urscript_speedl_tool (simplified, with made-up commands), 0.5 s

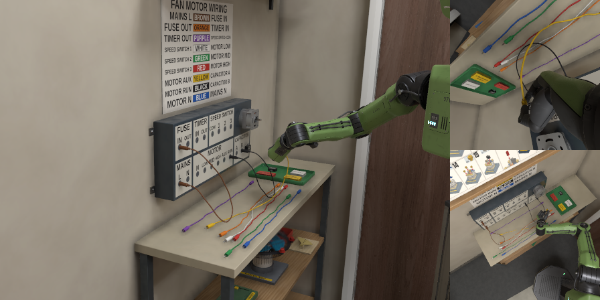R 220 453 1770, 1 0 100, -51 86 1, 1, tips 17 34 107, 18 55 109, 6 44 63, -10 42 57. Base. Camera 647, 1 25 97, 100 -2 0

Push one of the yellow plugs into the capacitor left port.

speedl(in_tool([-0.046, 0.029, -0.008, -0.11, -0.25, -0.27]), a=5)
rq_move(255)
set_thumb([0.000, 0.000, 0.000])
set_index([0.000, 0.000, 0.000])
set_middle([0.000, 0.000, 0.000])
set_ring([0.000, 0.000, 0.000])
set_base([0.000, 0.000, 0.002])
